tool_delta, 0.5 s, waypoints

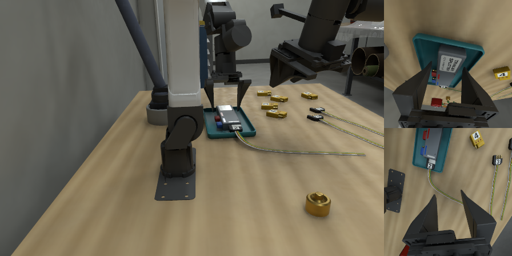R 188 132 592, -12 95 29, 88 -3 47, 56. L 86 252 790, 0 93 -36, 100 1 1, 70. Camera 282, -2 37 93, 100 5 0

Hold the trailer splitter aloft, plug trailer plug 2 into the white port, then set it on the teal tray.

R501500500500500500500 L470500437499498501499
